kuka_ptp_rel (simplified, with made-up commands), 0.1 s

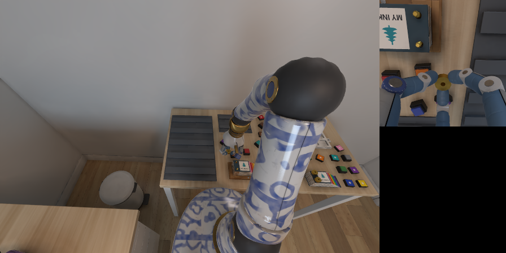R joints 4 21 1 129 -1 30 -64, 406 -24 74, 0 0 -100, 49 87 0, 17, tips 0 -16 146, 15 8 146, -15 9 146. Torso joints 545. Base. Camera 16 153 743, 62 1 -78, 2 -100 0

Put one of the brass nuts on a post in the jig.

PTP_REL {A1 1.80, A2 -1.77, A3 0.86, A4 1.33, A5 -0.23, A6 0.29, A7 -4.33}
GRIP(2.7)
